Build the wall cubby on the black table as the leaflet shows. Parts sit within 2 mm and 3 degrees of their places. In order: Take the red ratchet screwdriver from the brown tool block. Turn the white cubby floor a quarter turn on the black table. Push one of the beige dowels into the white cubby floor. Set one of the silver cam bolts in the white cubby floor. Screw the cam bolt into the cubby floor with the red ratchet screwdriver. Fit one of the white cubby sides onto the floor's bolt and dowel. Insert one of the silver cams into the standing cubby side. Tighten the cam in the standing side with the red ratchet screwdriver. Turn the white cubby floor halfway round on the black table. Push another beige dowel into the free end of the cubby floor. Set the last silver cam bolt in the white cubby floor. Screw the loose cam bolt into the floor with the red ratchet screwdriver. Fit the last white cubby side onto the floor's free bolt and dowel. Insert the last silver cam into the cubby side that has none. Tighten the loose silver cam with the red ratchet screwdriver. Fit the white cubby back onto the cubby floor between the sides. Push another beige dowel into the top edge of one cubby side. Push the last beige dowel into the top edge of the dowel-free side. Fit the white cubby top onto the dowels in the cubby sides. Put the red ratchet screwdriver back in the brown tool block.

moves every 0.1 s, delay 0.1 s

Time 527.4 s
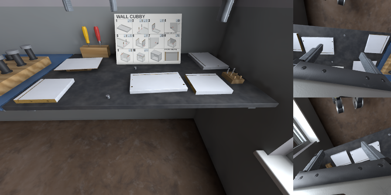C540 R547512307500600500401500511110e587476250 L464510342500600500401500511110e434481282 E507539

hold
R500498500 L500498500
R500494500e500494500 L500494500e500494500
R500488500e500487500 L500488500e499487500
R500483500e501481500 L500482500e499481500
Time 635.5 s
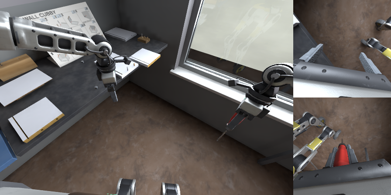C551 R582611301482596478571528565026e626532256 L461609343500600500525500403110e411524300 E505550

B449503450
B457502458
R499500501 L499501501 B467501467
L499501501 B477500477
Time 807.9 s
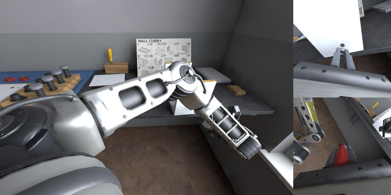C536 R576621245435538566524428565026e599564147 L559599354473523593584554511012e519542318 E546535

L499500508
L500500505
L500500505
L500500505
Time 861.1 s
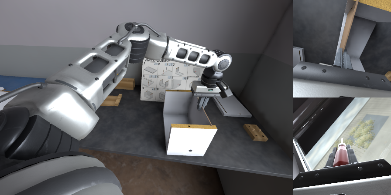C536 R626572189548430447512565425027e546612170 L559593350500600504400500503002e490522336 E546535

hold
R484499509499501500500
R469498517498502500500 L500500500501500500514
R469496521499501500500
R479495519501499499500 L500498500
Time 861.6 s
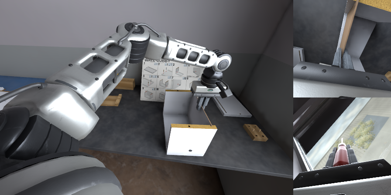C536 R620572192548429448510564424027e542612171 L559593350500600504400500503016e490522336 E546535

R490496512 L500492499
L500484499
R500499500500500500500 L500478499
L500475500
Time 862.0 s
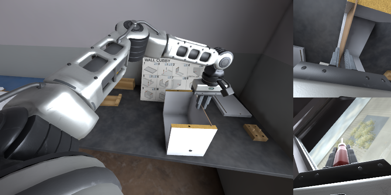C536 R614570197548430447512564424027e540613173 L559589350500600504400500503016e489521335 E546535

R500500500 L500472500
L500472499e498485495
L500482499
L500493500
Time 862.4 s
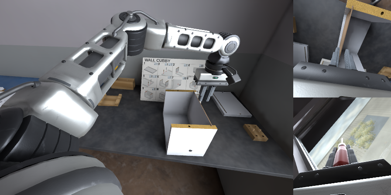C536 R614570197548430447511564424027e540613173 L559578350500600504400500503016e489516334 E546535

hold
hold
hold
hold
R499500499 L500501500
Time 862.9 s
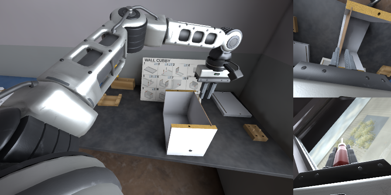C536 R614571197548430447511564424027e539613173 L559576350500600504400500503016e489515334 E546535

L500501501
hold
hold
hold
B502500496
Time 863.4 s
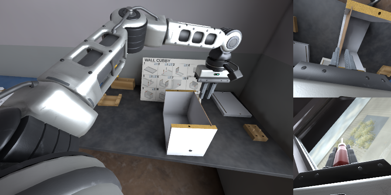C536 R614571197548430447511565424027e539613173 L559577350500600504400500503016e489515334 E546535

B508500485
B518500469
R501501500 L502501500 B528499454
B535498442
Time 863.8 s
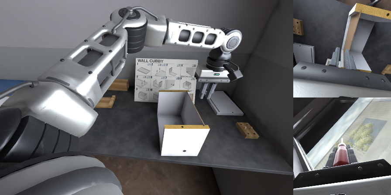C536 R614570197548430447511565424027e539613173 L560576350500600505400500503016e486515333 E546535

R501500499 L502501499 B540497433
B542497429
B542497429
B539498434
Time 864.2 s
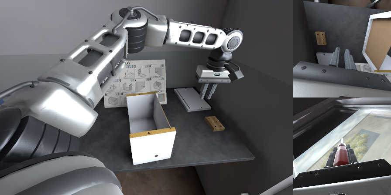C536 R614571197548430447511564424027e539612173 L560577350500600504400500503016e489515334 E546535

B534498443
B526499455
L499499500 B518499469
R499499500 B508500485
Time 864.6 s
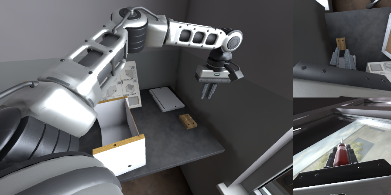C536 R614571197548430447511564424027e539612172 L559577350500600504400500503016e487515333 E546535

R499499501 L498499501
L497499501500500499500
hold
hold
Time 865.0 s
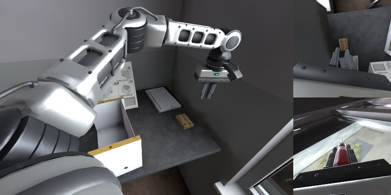C536 R614570197548430447511564424027e539613173 L559577350500600504400500503016e489515334 E546535

hold
R500500500 L500500499
hold
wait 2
L496516507
